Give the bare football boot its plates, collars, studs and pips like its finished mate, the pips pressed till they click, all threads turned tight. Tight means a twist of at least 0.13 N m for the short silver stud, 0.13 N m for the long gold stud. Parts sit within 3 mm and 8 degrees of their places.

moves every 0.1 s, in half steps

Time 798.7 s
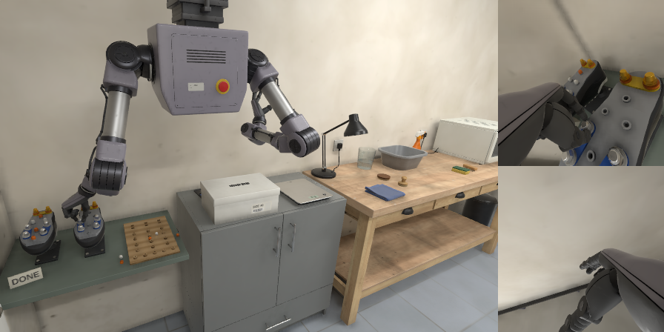C520 R529537601565432534428459555096t515488623i526605624m505606625r484606622l460602603e553566498 L334656506500600500600500507006t515469624i522439625m505457574r489460566l473462559e402580444

L500500500500506500500t500502500i500504500
L500500500500530500500i499505500
L499502499500556500500t501493499i500506498
L499502499500572500500t502481494i499517492m500500497r500500498l500500498
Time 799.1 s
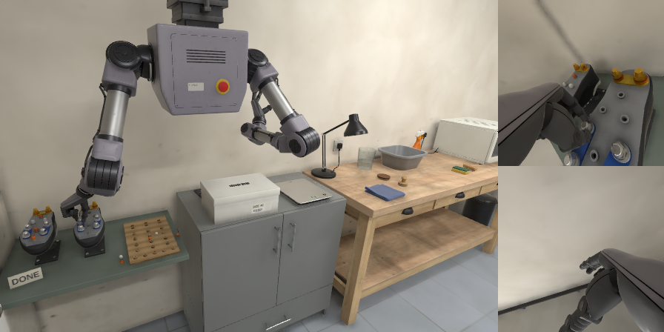C520 R529537601565432534428459555096t515488623i526605624m505606625r484606622l460602603e553566498 L333656506500600500600500492006t515470624i521442626m505457574r489460566l473462559e400577439

L500500500500582500500t503471489i498526486r500500497
L499500501500586500500t503470488i498528485m500500497r500500497l500500497
L499500501501584499500i498528485m500500497r500500497
L499500501501582499500m500500497r500500497l500500498
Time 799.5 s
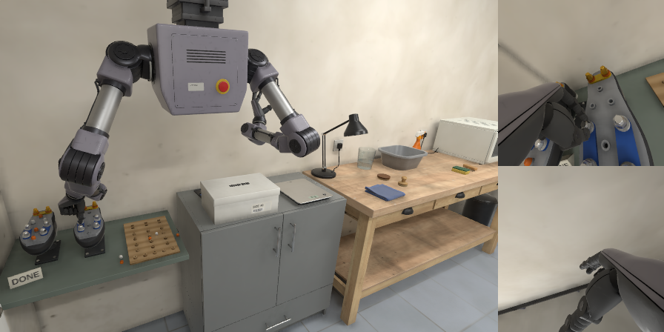C520 R529537601565432534427459555096t515488623i526605624m505606625r484606622l460602603e553566498 L333656506500600499573499432002t514467624i521443625m505456570r489460562l473462556e390569430

L499500501500578500500m500500497r500500497l500500498
L499500501500574500500t505471487m500500497r500499497l500500498
L497500500500574500500
L499500501500562500500m500500497r500499498l500499498
